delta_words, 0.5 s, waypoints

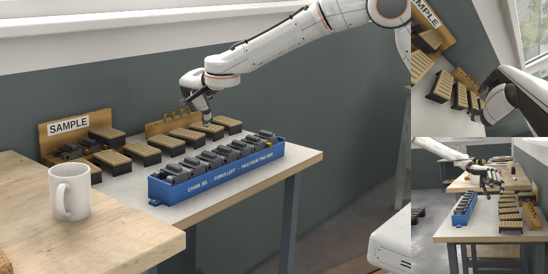R -10 418 1476, 13 85 52, -54 -38 75, 32, tips 21 30 177, 21 104 178, 9 62 105, -14 57 94, -31 55 85. Base. Camera 538, 1 32 95, 100 -2 0

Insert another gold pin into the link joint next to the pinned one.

R left 97 down 5 away 64 tipaway 10 ccw 25 tipright 26 close 1t500501500i500500500m500500500r500500500l500500499 B500500500
